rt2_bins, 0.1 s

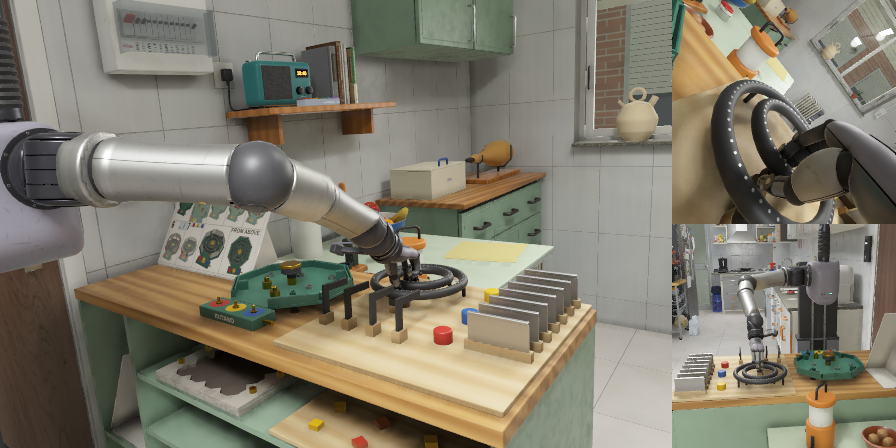R 596 -359 48, 21 1 -98, 98 1 21, 14, tips 15 27 106, 17 53 105, 3 53 105, -8 34 56. Base. Camera -231 -916 390, 74 65 -20, 65 -76 -8

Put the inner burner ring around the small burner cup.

0 128 128 132 128 128 128 255 128 128 128 128 128 128 128 128 128 128 128 128 128 128 128
